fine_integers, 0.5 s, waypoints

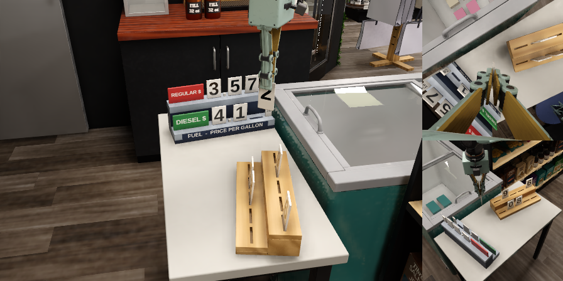R 951 334 241, -1 -1 -100, -62 -78 2, 2. Camera 646 -642 668, 12 84 -52, 99 -16 -2
95091,33409,24132,29500,-10288,-96,250

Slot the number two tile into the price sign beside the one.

97089,49395,19597,31398,-885,55,0
